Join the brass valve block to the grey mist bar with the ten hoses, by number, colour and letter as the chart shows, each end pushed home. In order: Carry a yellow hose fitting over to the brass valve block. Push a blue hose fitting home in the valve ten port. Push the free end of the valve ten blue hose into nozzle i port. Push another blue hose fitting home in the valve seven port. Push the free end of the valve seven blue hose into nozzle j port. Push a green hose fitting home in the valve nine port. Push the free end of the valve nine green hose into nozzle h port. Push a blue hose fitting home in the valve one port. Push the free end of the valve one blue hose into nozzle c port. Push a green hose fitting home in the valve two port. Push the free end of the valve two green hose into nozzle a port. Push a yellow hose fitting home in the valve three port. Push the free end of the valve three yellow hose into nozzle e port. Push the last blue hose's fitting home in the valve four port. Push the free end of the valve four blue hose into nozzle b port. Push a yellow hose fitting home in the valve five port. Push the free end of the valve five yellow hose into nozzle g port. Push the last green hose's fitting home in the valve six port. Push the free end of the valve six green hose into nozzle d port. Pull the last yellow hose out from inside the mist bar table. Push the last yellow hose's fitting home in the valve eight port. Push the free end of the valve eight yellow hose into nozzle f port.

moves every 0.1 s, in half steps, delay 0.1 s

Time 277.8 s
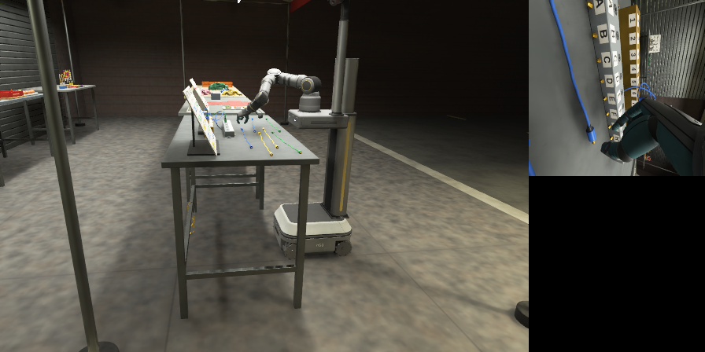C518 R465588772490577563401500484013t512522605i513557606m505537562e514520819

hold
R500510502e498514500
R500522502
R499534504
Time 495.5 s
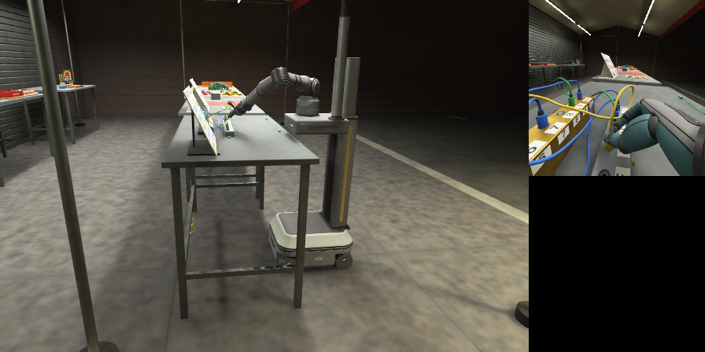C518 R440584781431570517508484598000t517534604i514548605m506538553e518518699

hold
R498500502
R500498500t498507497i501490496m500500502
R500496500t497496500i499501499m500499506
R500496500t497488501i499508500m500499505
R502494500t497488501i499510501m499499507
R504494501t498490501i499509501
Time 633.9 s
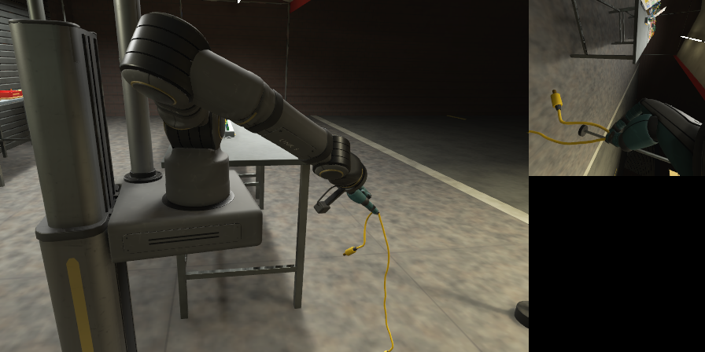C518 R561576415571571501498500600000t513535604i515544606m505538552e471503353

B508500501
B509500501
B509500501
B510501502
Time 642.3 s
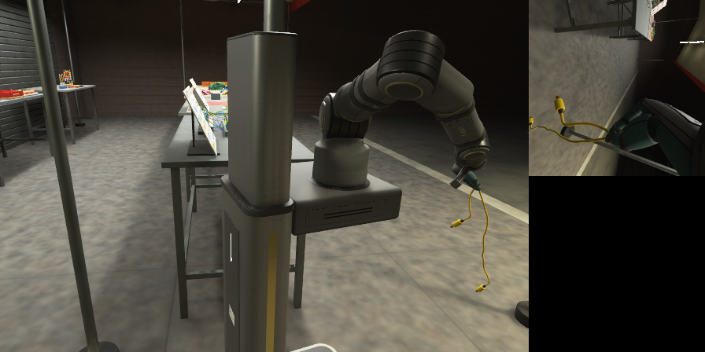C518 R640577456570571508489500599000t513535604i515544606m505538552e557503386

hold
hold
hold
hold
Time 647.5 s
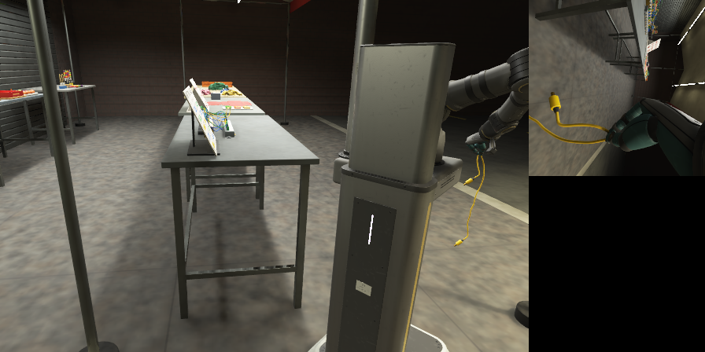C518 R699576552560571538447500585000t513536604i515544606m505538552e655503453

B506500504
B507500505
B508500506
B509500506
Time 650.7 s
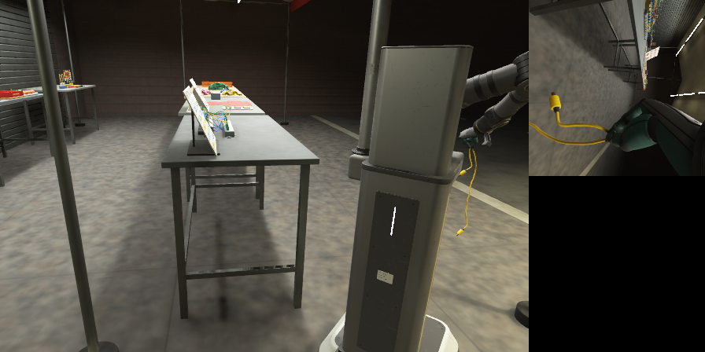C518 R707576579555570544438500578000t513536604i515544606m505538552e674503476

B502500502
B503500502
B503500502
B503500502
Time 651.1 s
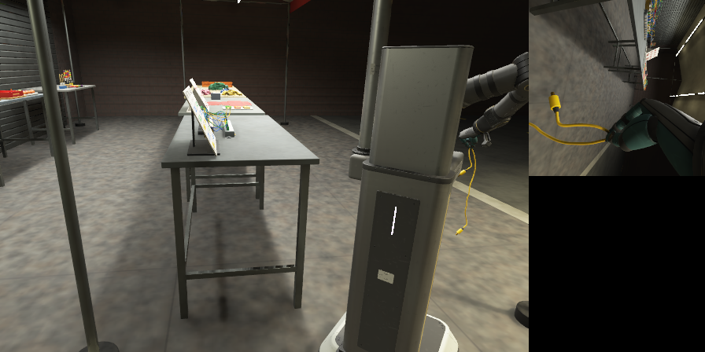C518 R707576580555571544437500578000t513536604i515544606m505538552e674503476

B504500503
B504500503
B504500503
B504500503
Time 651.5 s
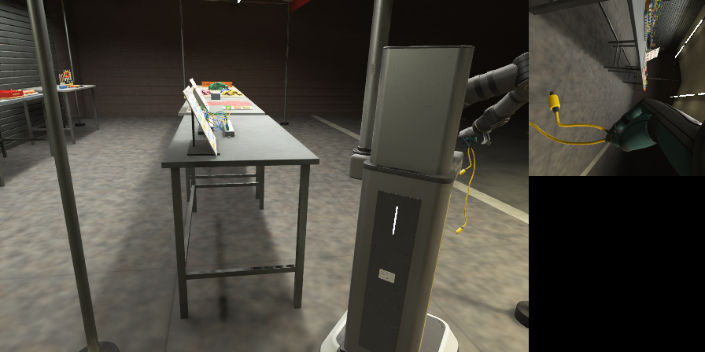C518 R707576581555570545437500577000t513536604i515544606m505538552e676503478

B505500503
B506500503
B506500504
B505499504
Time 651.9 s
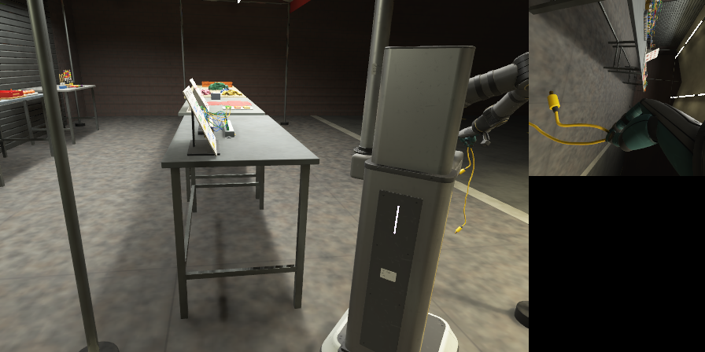C518 R708576584555571545436500577000t513536604i515544606m505538552e677503480

B505499504
B506500504
B506500504
B506500504
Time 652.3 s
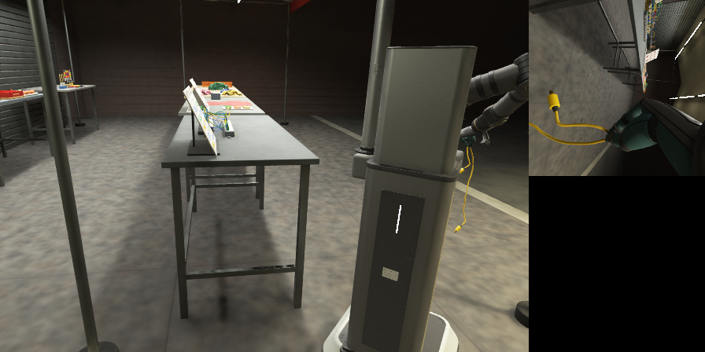C518 R709576586554570546435500576000t513536604i515544606m505538552e679503482

B506500504
B506500504
B506500504
B506500504
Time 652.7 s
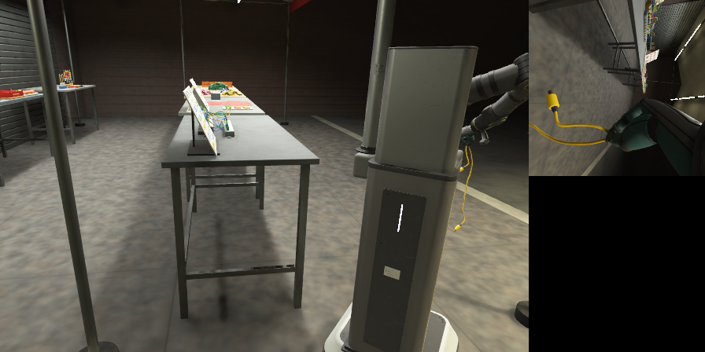C518 R709576589553571547434500575000t513536604i515544606m505538552e681503485

B506500504
B505500504
B505500504
B505500504
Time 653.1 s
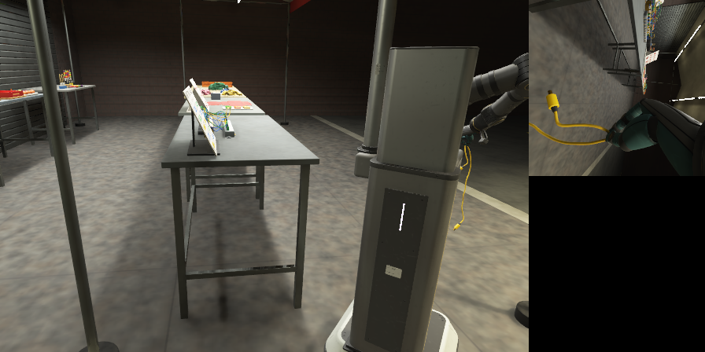C518 R710577592553571547433500575000t513536604i515544606m505538552e682503487

B506500503
B505500503
B505500503
B504500504
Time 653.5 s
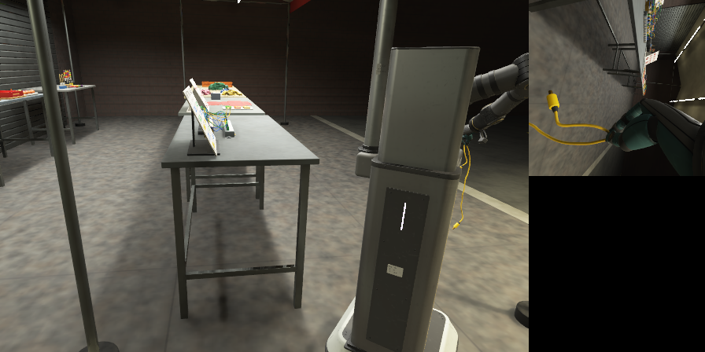C518 R710577595552571548433500574000t513536604i515544606m505538552e684503490

B504500503
B504500503
B504500502
B504500502
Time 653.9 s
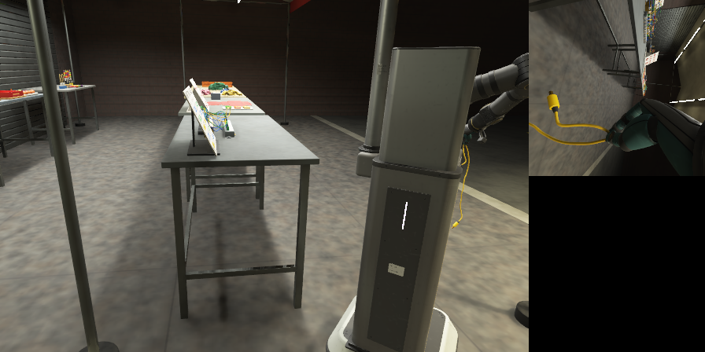C518 R710576597552571548432500573000t513536604i515544606m505538552e685503491

B503500502
B503500502
B502500502
B502500502
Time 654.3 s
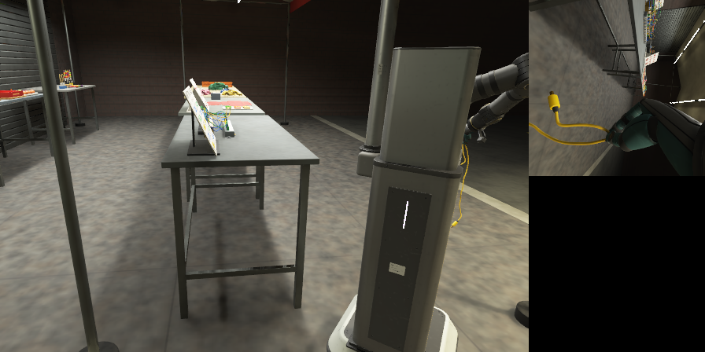C518 R711577598552571548432500573000t513536604i515544606m505538552e686503493

hold
B502500501
hold
hold
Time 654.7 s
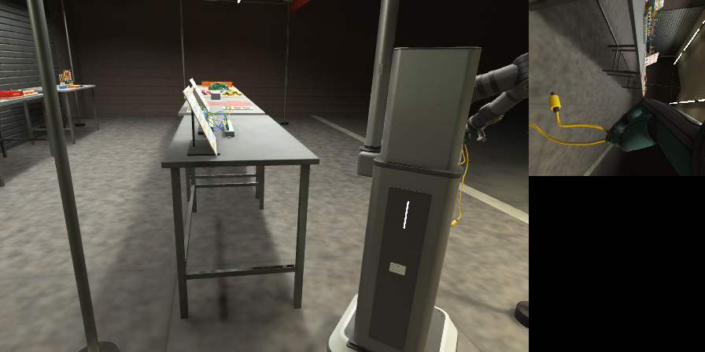C518 R711576599552571549431500573000t513536604i515544606m505538552e686503494

B505500503
B517500511
B533500523
B547500533
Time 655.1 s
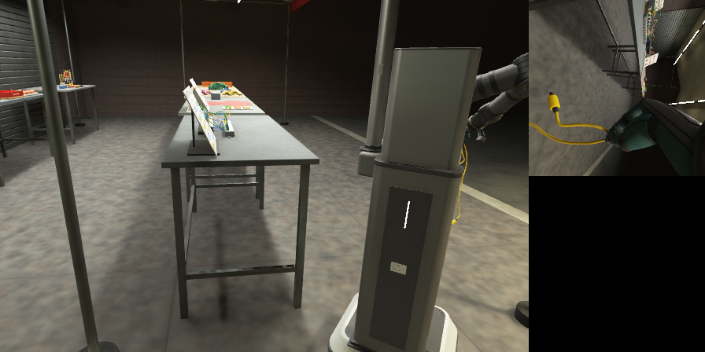C518 R711576602551570549431500572000t513536604i515544606m505538552e688503497

B556501538
B557501539
B552501536
B541500528
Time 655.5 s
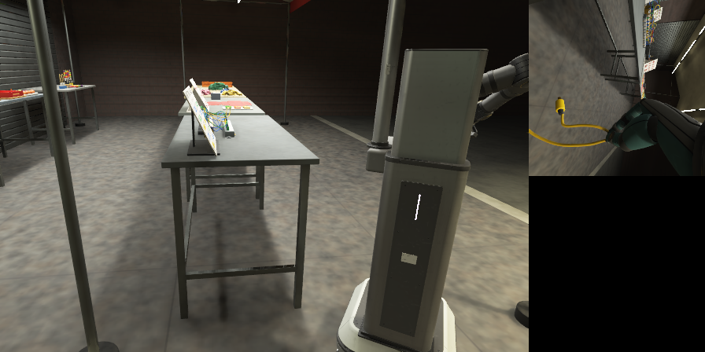C518 R713577628546571554424500565000t513536604i515544606m505538552e701503520

B525500517
B512500508
B511499508
B521496514
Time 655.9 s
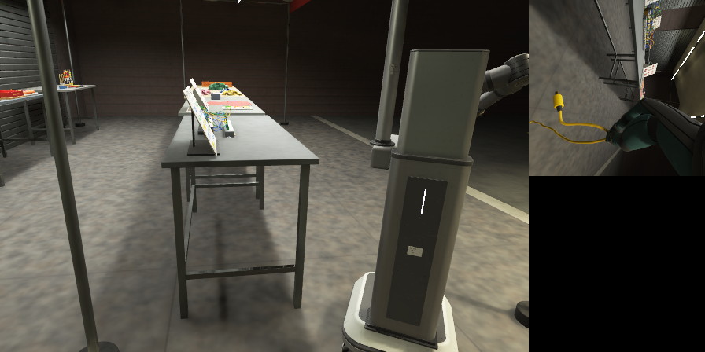C518 R713577642543571556420500560000t513536604i515544606m505538552e707503534

B534494522
B546493530
B555493537
B562492541
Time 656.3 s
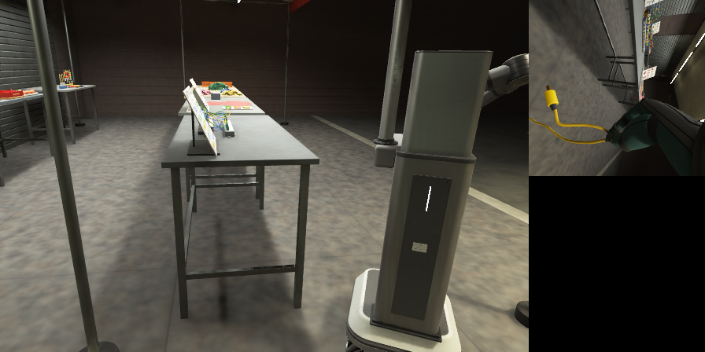C518 R714576656539570559417500556000t513536604i515544606m505538552e714503548

B567491544
B570491546
B569491546
B565492543
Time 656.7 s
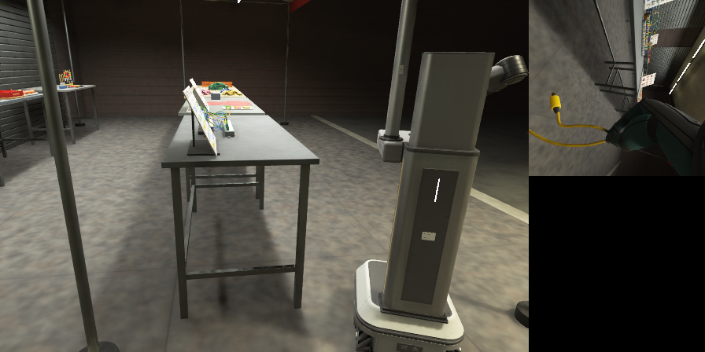C518 R714576682533571563412500547000t513536604i515544606m505538552e727503578

B559492539
B551493534
B541494528
B529496520
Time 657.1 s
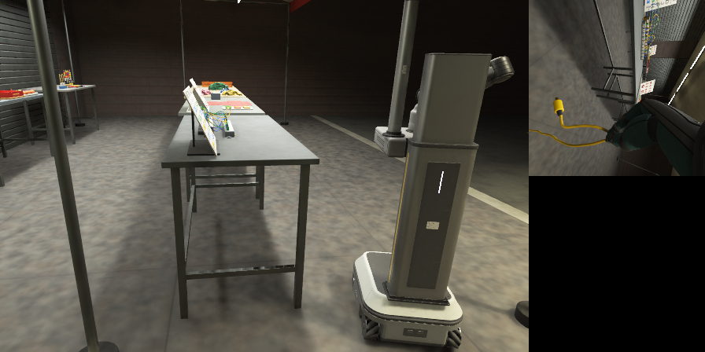C518 R711577711526571566407500536000t513536604i515544606m505538552e735503608

B517498511
hold
hold
B501500501
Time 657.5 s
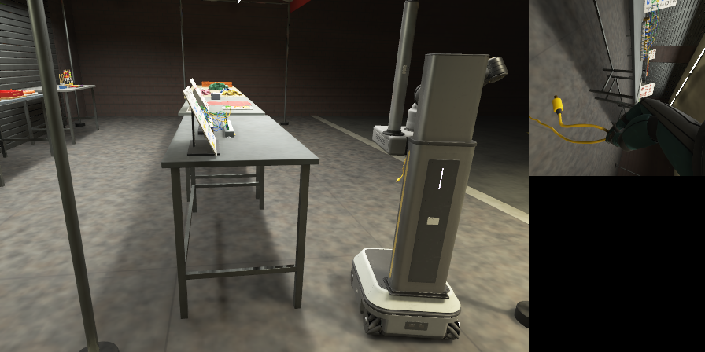C518 R708577723522571567405500531000t513536604i515544606m505538552e737503618

B503499502
B504499503
B505499503
B506499504
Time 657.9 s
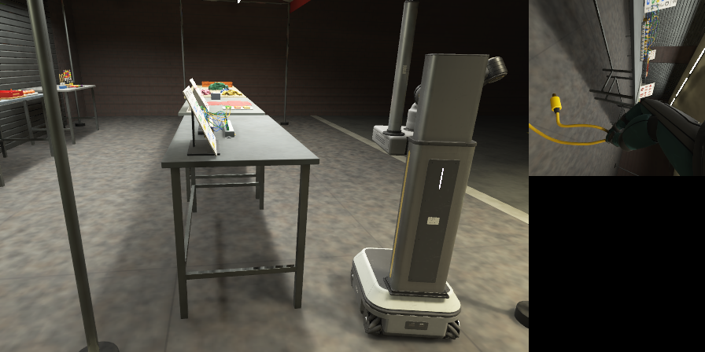C518 R708577724522571567405500531000t513536604i515544606m505538552e737503619

B507499504
B508499505
B509498506
B510498507
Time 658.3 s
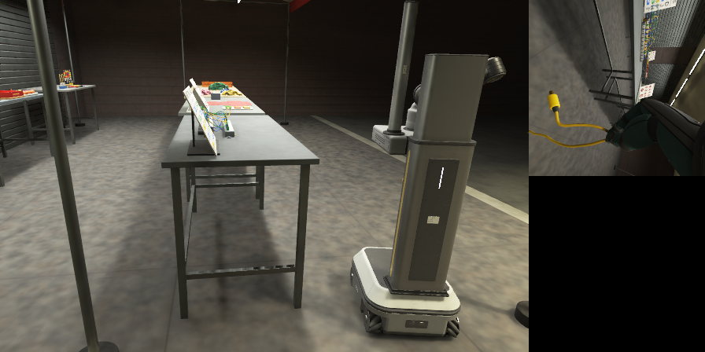C518 R708576727521571568405500530000t513536604i515544606m505538552e738503623

B510498507
B510499507
B511498507
B511498507
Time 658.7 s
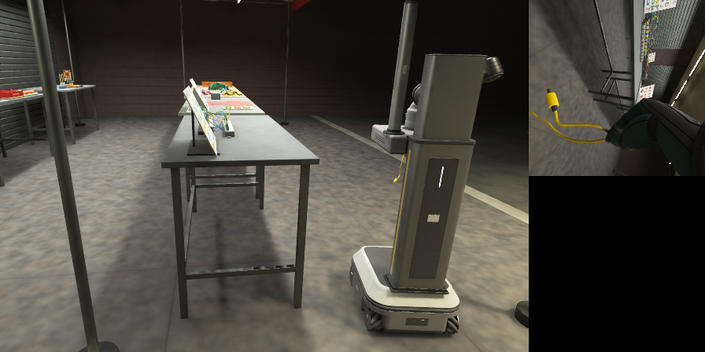C518 R707577731520571568404500528000t513536604i515544606m505538552e739503628

B512498507
B511499508
B511498508
B511498508
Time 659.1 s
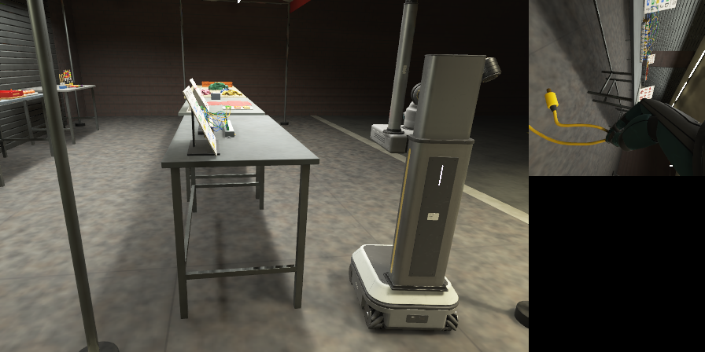C518 R705576737518571568403500526000t513536604i515544606m505538552e740503634

B511498507
B511498507
B510498506
B510499506
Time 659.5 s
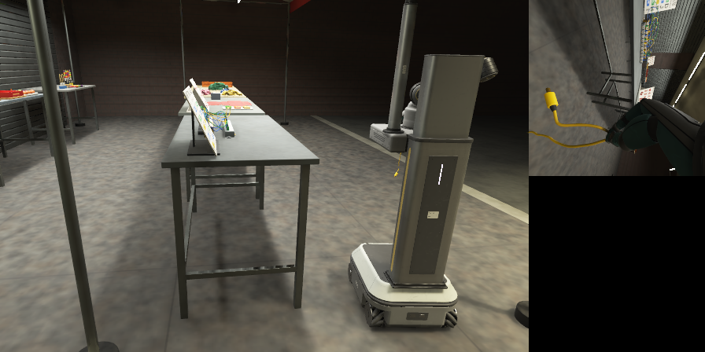C518 R704576741517571569403500524000t513536604i515544606m505538552e740503639

B509499506
B508499506
B507499505
B507499504
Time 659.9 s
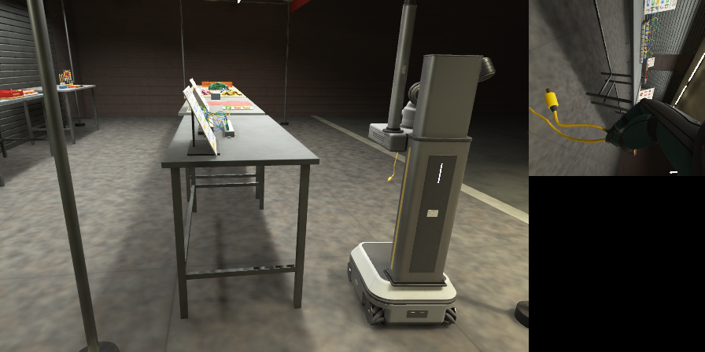C518 R702577745516571569403500522000t513536604i515544606m505538552e741503644

B506499504
B504499503
B503499502
hold
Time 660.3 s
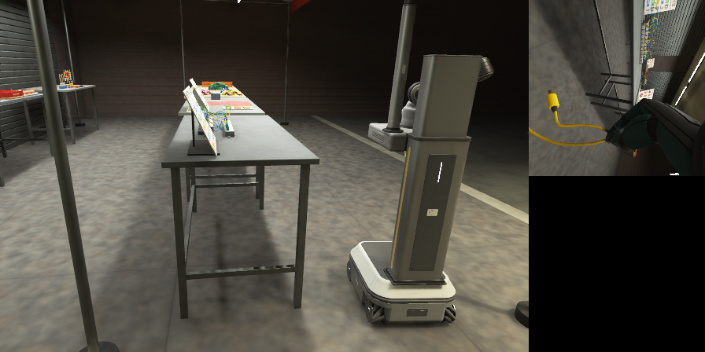C518 R701577748515571569402500521000t513536604i515544606m505538552e741503647

hold
B501500501
hold
hold
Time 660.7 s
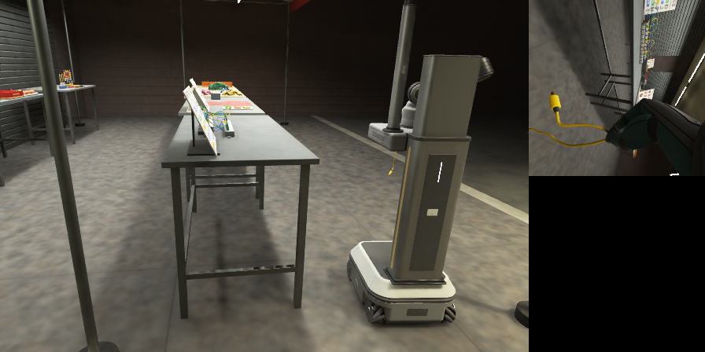C518 R701576748515571569402500521000t513536604i515544606m505538552e741503648

B501500500
B502500501
hold
B502499502
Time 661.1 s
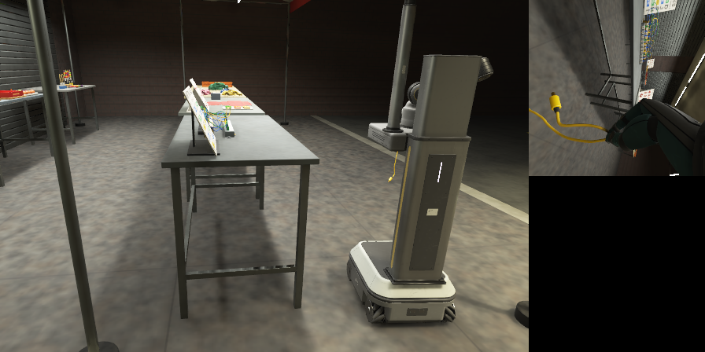C518 R701576749515570569402500521000t513536604i515544606m505538552e741503648

B503499502
B503499502
B503500502
B504500503
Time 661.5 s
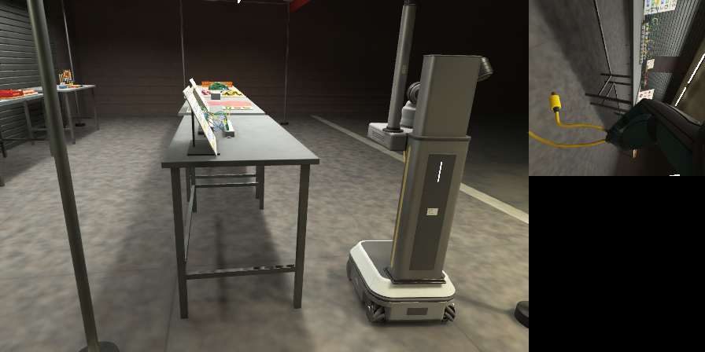C518 R701577750514571569402500520000t513536604i515544606m505538552e741503650

B504500503
B504499503
B504499503
B505499503
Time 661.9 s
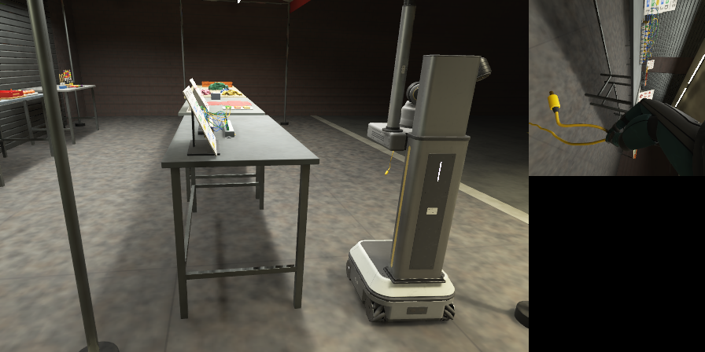C518 R700577752514571569402500520000t513536604i515544606m505538552e741503651

B505499503
B506499503
B506499503
B506499504
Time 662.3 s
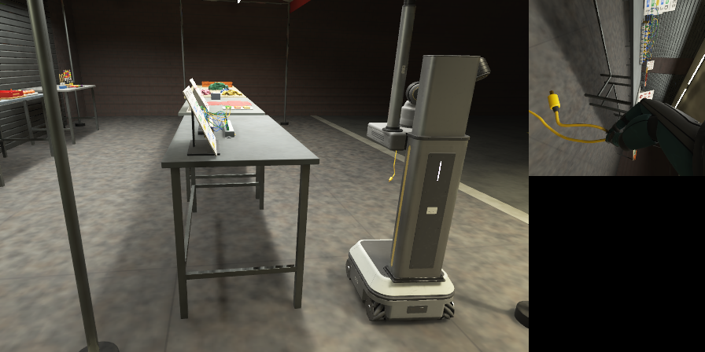C518 R699576754513571570402500519000t513536604i515544606m505538552e741503654

B505499504
B505499504
B506499504
B506499504
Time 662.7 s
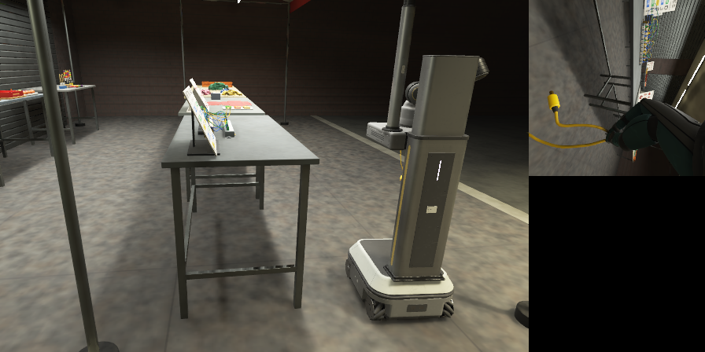C518 R698576756513571570402500518000t513536604i515544606m505538552e742503657

B506499504
B506499504
B506499504
B505499503
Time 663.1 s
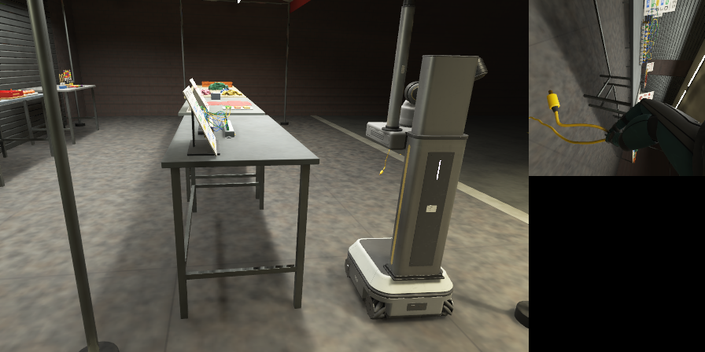C518 R697576759512571570401500516000t513536604i515544606m505538552e742503660

B505499503
B506499504
B506499504
B505499504
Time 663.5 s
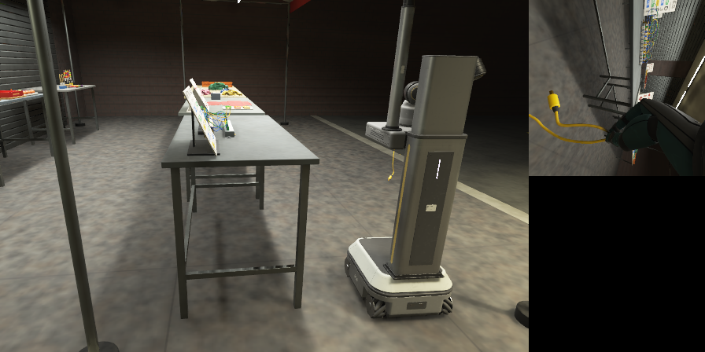C518 R696576761511570570401500516000t513536604i515544606m505538552e742503663

B505500503
B505500503
B504499503
B504499503
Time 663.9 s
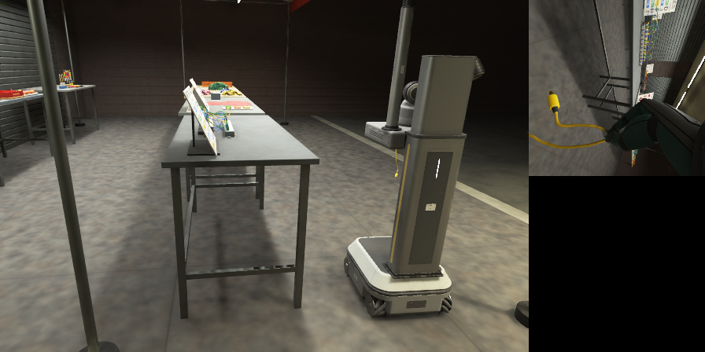C518 R695576764510571570401500515000t513536604i515544606m505538552e742503666

B504499503
B504500502
B503499502
B503499502
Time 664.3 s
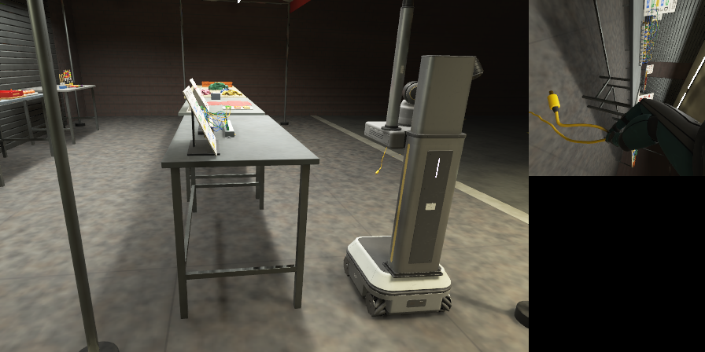C518 R695577765510571570401500514000t513536604i515544606m505538552e742503668

B503499502
hold
B502500501
hold
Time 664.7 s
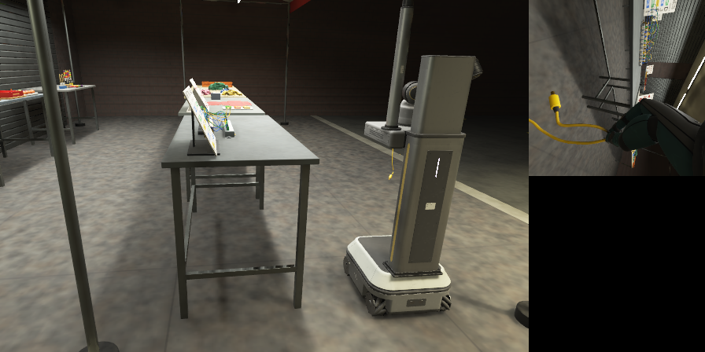C518 R694577767509571570401500513000t513536604i515544606m505538552e742503669

B502500501
hold
hold
B505499504
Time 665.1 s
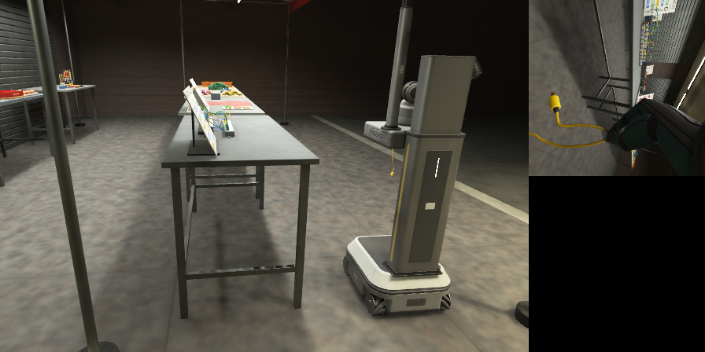C518 R694576767509571570401500513000t513536604i515544606m505538552e742503670

B517497512
B534495522
B548493531
B557492537
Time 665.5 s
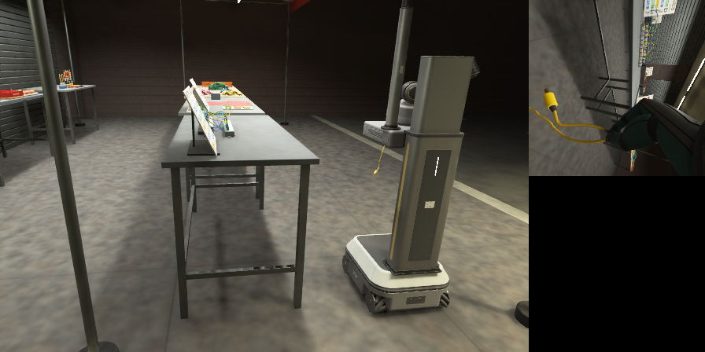C518 R692576771508570571401500511000t513536604i515544606m505538552e742503678

B560492540
B557493538
B549494533
B536495525
